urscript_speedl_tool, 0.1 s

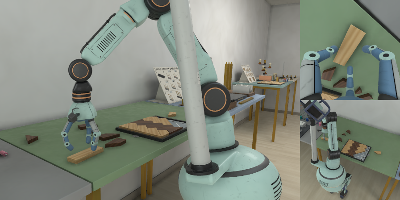R -219 291 781, 3 100 0, -84 2 54, 71, tips 0 -43 147, 38 22 147, -38 22 147. Base. Camera 1130, 0 17 99, 100 -2 0

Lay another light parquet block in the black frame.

speedl(in_tool([0.012, -0.004, 0.006, 0.00, 0.00, 0.00]), a=5)
rq_move(128)
set_thumb([0.000, 0.000, 0.000])
set_index([0.000, 0.000, 0.000])
set_middle([0.000, 0.000, 0.000])
set_base([0.000, 0.000, 0.00])
